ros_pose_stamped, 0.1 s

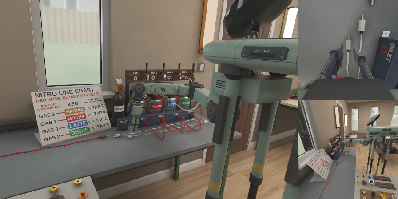R 664 236 806, 0 14 -99, 100 2 0, 29. Base. Camera -318 703 1271, 83 -49 -25, -50 -87 5
pose: {position: {x: 0.6637, y: 0.2355, z: 0.8056}, orientation: {x: -0.698, y: -0.712, z: -0.047, w: 0.049}}
gripper: {position: 0.0293}
base: {forward: 0.0000, left: 0.0000, turn_left: 0.000}

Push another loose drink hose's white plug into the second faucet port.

pose: {position: {x: 0.6641, y: 0.2346, z: 0.8016}, orientation: {x: -0.699, y: -0.712, z: -0.047, w: 0.049}}
base: {forward: 0.0002, left: 0.0000, turn_left: 0.000}
